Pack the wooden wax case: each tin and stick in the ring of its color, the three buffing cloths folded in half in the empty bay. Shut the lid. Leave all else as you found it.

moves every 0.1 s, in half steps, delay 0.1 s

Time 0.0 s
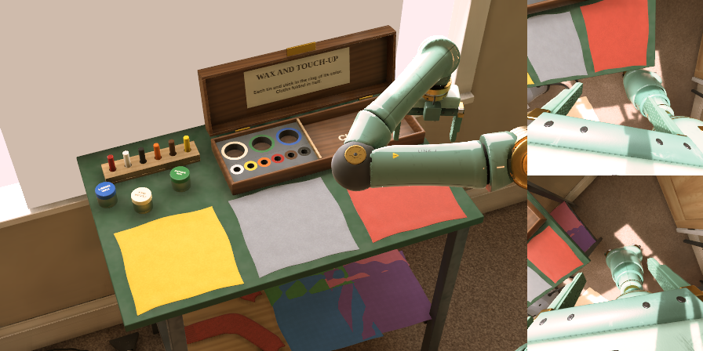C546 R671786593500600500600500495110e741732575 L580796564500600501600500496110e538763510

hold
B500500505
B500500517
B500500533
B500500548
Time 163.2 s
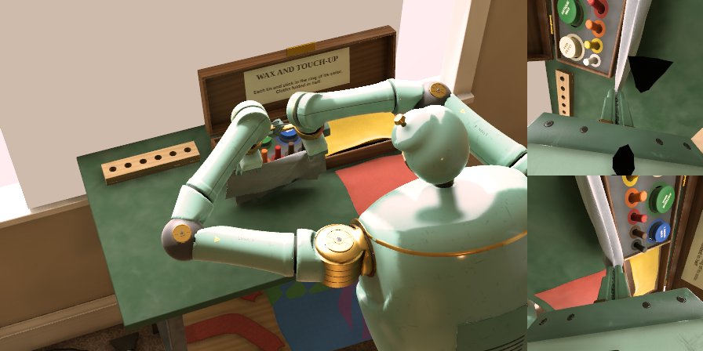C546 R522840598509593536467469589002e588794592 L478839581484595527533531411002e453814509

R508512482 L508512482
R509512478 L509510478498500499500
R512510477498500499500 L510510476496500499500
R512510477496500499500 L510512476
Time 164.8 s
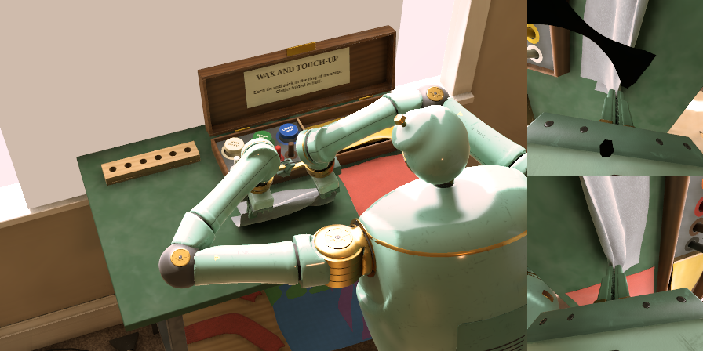C546 R530857577514596523466482592002e588799595 L485855561489598515534518408002e453818494

R509524480492500498500 L509524480491500495500
R508524482492500498500 L506524481491500495500
R506524481490500497500 L506524481492500498500
R507524484490500497500 L507522484492500498500
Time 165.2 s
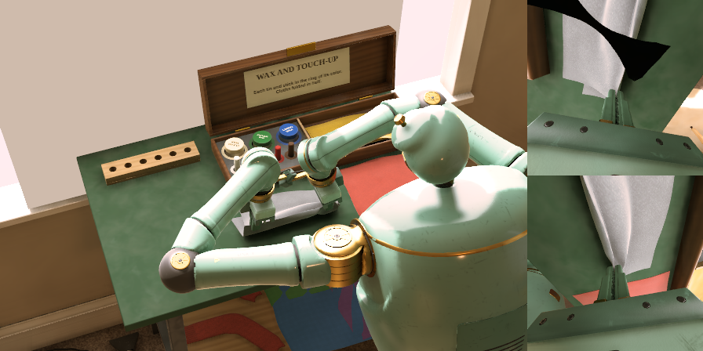C546 R531862573516597517466489593002e588804596 L487861556492599508534510407002e453819492

R506520487492500498500 L507520485492500498500
R504514489492500498500 L504514487492500498500
R503510490495500496500 L504510489494500498500
R505508491495500496500 L503510490494500498500
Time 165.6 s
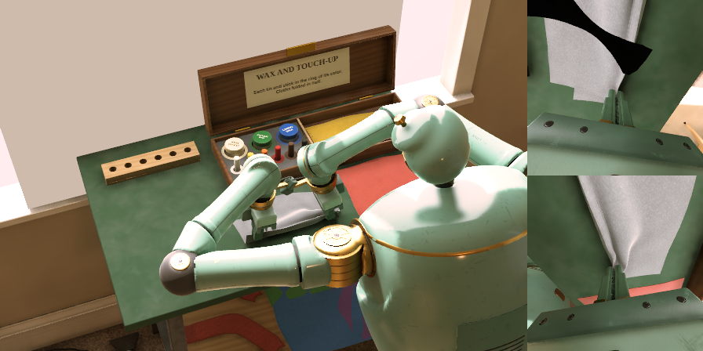C546 R533867570518598511465496594002e588808596 L488865553493600502535505406002e453820491

R503508490494500498500 L502510492494500498500
R502506494 L502510494494500498500
R501504496498500499500
hold
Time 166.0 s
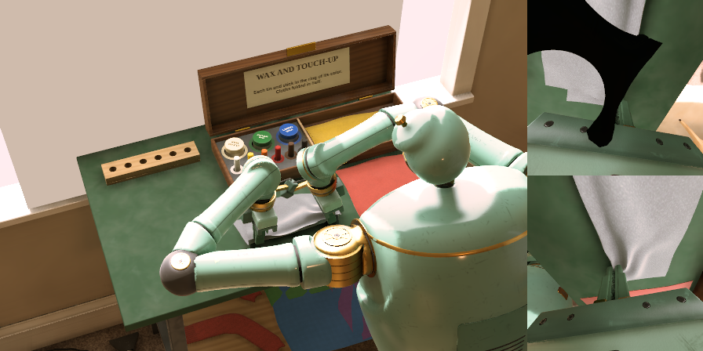C546 R533869568519598508465499594002e587809596 L489867551495600498535500406003e453820492

hold
hold
L500500500500500500515
L500500500500500500509
hold
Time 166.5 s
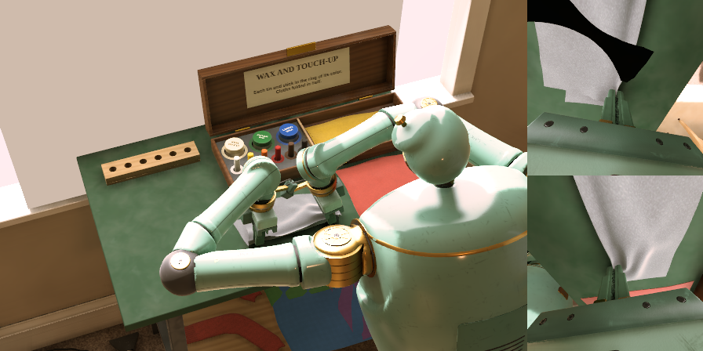C546 R533869568520598508466500594002e587809596 L489867551495600498535500406005e453820492

hold
L500498500
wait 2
L503494497
L505492491503500499504
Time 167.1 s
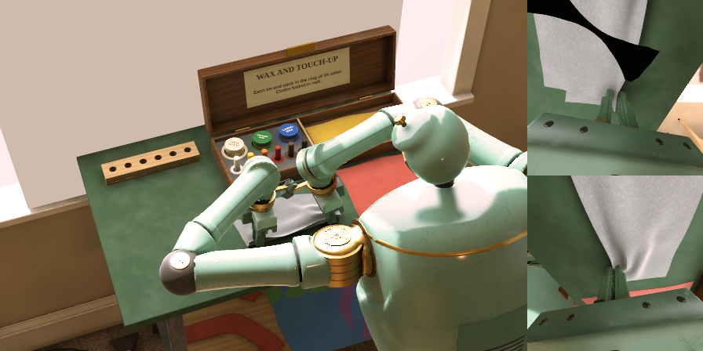C546 R533869568520598508465500594002e587809596 L489867552495600498535500406012e453820492

L506490489
L506488487501500498503
L506490487501500496500
L506492487502500494507
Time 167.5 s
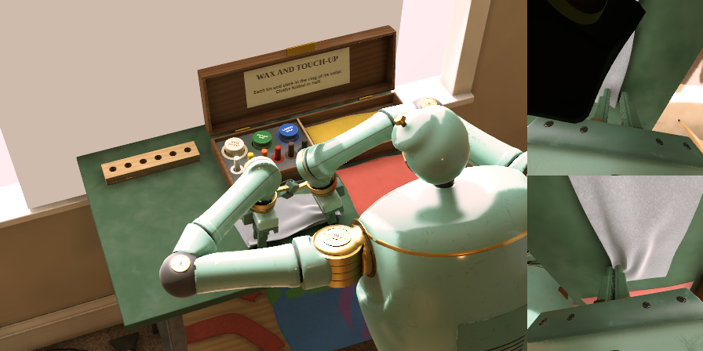C546 R533869568520598508465500594002e587809596 L490865550496600499535500406019e454819490

L505490491502500494500
L501488496501500496510
L499488504
L499488510502500501507
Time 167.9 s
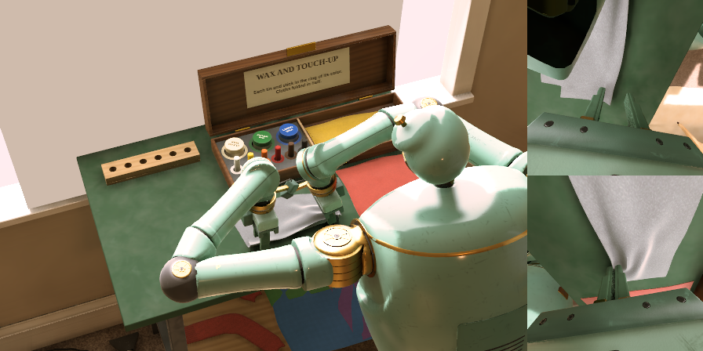C546 R533869568520598508465500594002e587809596 L491863548500600500535501406036e454818486

L499492516504500501500
L498498518506500502503
L498502514506500502500
L499500510
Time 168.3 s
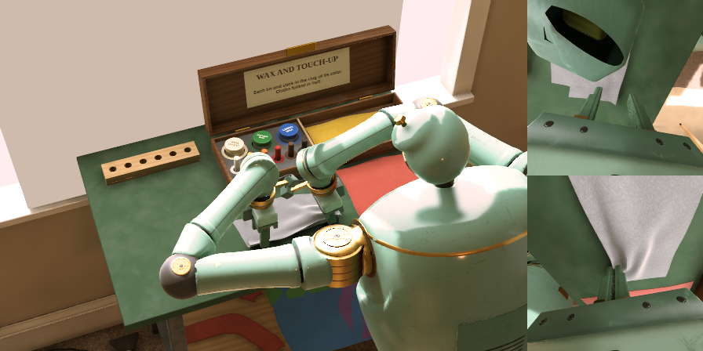C546 R533869568520598508465500594002e587809596 L490862551499600503535503406046e454818489

L500500506502500501500
hold
hold
L501498498
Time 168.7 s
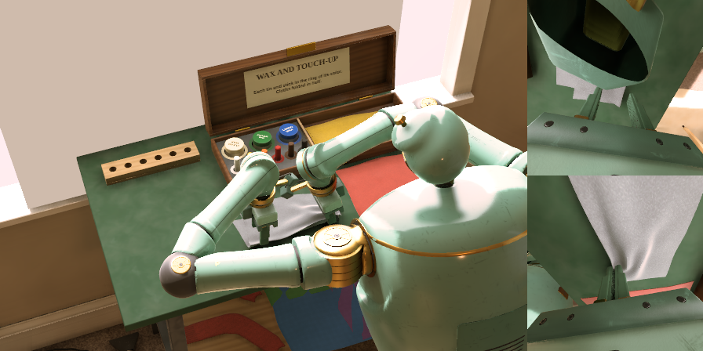C546 R533869568520598508465500594002e587809596 L490862553498600505535505406046e454819489

hold
L500504500
L499512502
L499516504
L499516504
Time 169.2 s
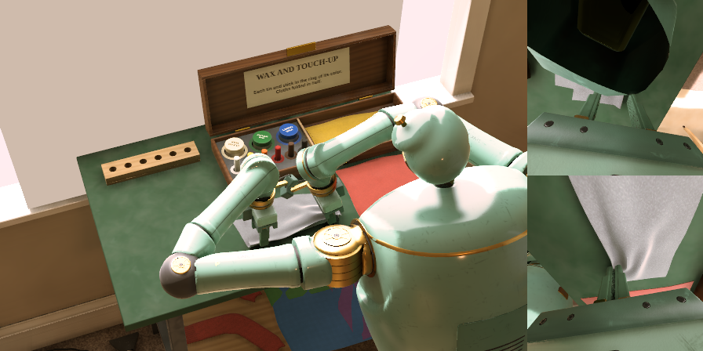C546 R533869568520598508465500594002e587809596 L490864553498600505535505406046e454819489

L499514502
L500510500
L501510498
L502510501
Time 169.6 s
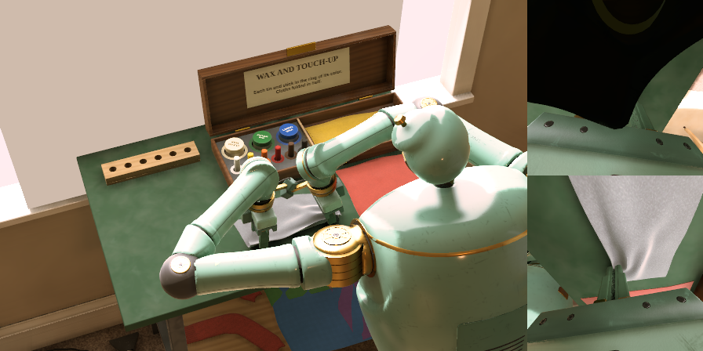C546 R533869568520598508465500594002e587809596 L490867554498600505535505406046e454820489

L502508501
L500508500
hold
hold
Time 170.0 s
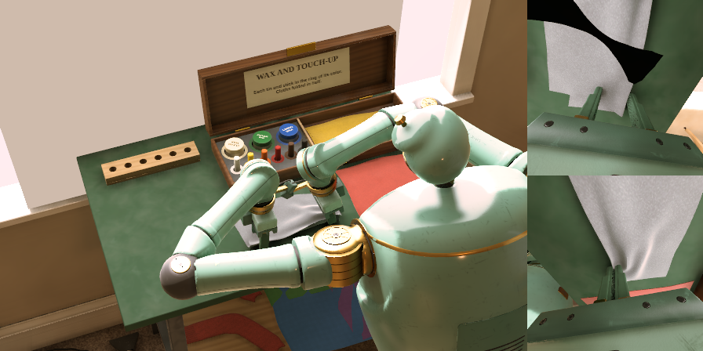C546 R533869568520598508465500594002e587809596 L490868554498600505535505406045e454820490

hold
L502504494500500500496
L503504490500500500492
L503504490
L502504492500500500495
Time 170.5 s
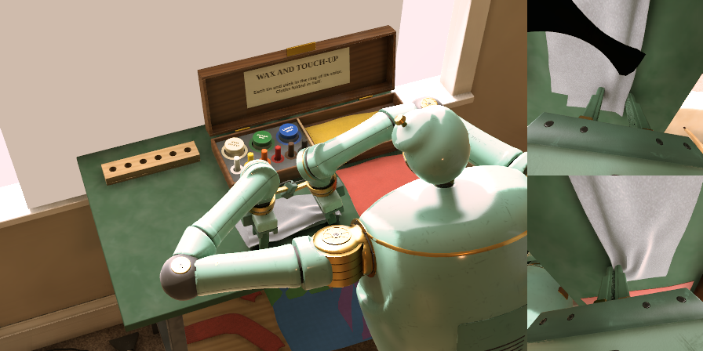C546 R533869568520598508465500594002e587809596 L490869553498600505535505406038e454820489

L502504492
L502504492498500499496
hold
L502502492
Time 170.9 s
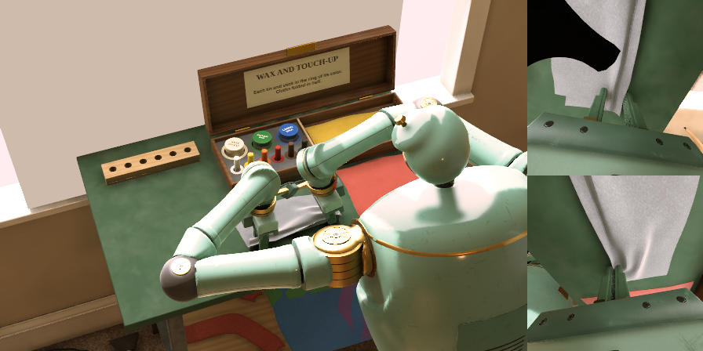C546 R533869568520598508465500594002e587809596 L490869552498600505534505406030e454820488

L502502492500500500495
hold
hold
L503504499
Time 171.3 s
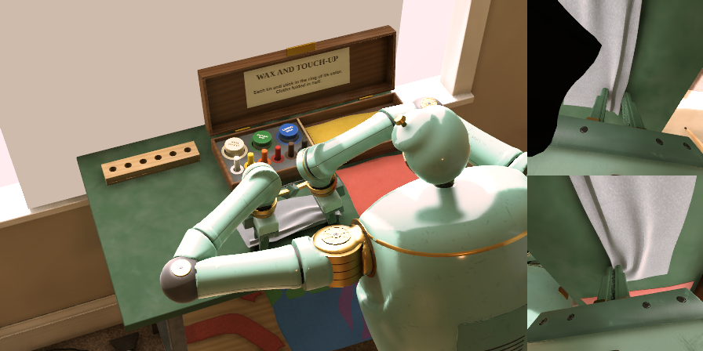C546 R533869568520598508465500594002e587809596 L490869551497600505534506406025e454820487

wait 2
R500500500500500500515 L501504498499500497504
R500500500500500500509
hold
L503502499498500499497
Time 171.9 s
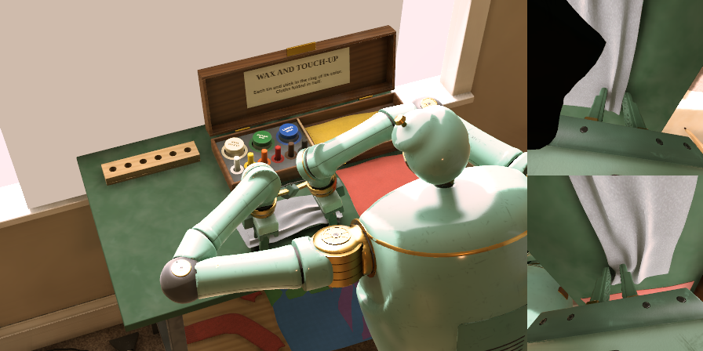C546 R533869568520598508465500594014e587809596 L490869551498600505535506406029e454820487

hold
hold
L501504498
hold
hold
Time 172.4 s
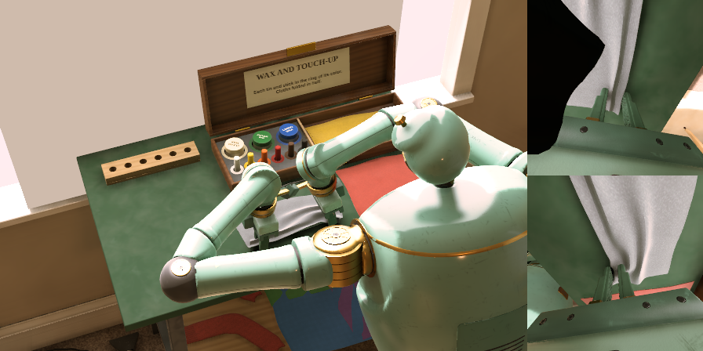C546 R533869568520598508465500594012e587809596 L490869551498600505535505406026e454820487

hold
hold
R500500500
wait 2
R501496496499500504505
R502492492496500505504
R505490491496500505500
R503492490498500506500
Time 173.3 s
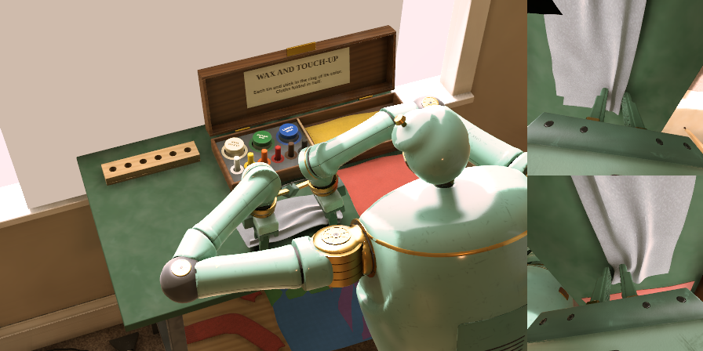C546 R534868567517598506465500594016e588809597 L490869551498600505534505406026e454820487

R503492490498500506500
R503494490498500506503
R502494492498500506500
R502496492498500506503
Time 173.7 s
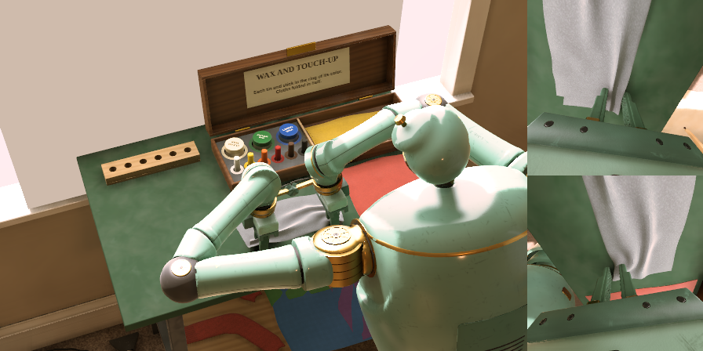C546 R534866565513599505465500594017e590809599 L490869551498600505535505406026e454820487

R504496493498500506500
R504494495496500507509
R501490498496500507500
R497488503498500508508
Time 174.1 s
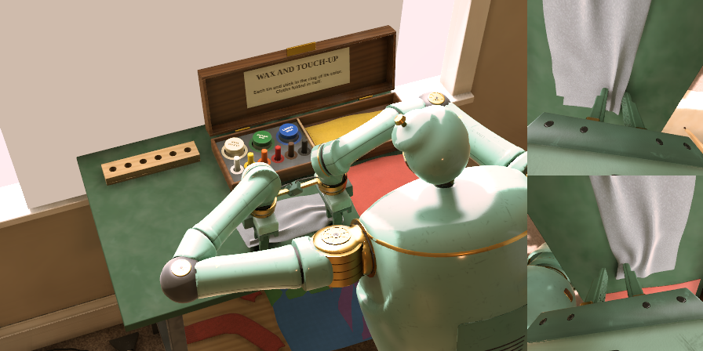C546 R535865564508600503465500594029e592809601 L490869551498600505535505406026e454820487

R498488508500500506500
R497490510500500506506
R494494513502500507500
R493500516502500507503
